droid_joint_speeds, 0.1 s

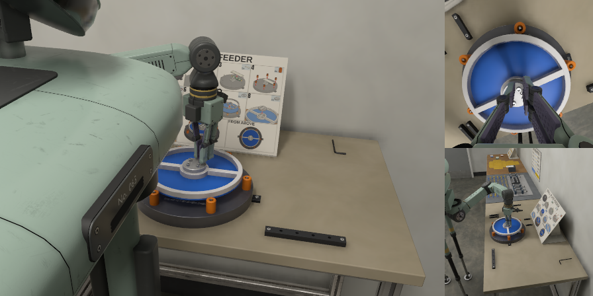R joints -43 107 72 110 68 100 -44, 642 -115 106, 0 0 -100, -45 -89 0, 14. Torso joints 602. Base. Camera -261 -306 589, 88 14 -45, 17 -98 4

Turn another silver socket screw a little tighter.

[-0.14, 0.20, 0.04, 0.16, -0.18, -0.19, -1.25, 0.88, 0.000, 0.000, 0.000, 0.00]
